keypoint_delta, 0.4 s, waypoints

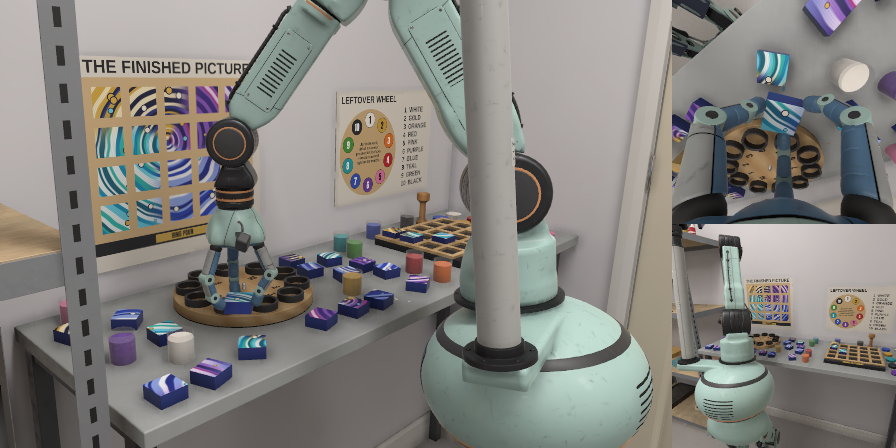R -153 361 914, 1 100 -1, -97 1 24, 48, tips 0 -31 146, 29 17 147, -28 16 147. Base. Camera 1297, 1 25 97, 100 -2 0

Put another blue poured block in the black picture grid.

R576499582479500487524500516t500506498i493496498m507497498
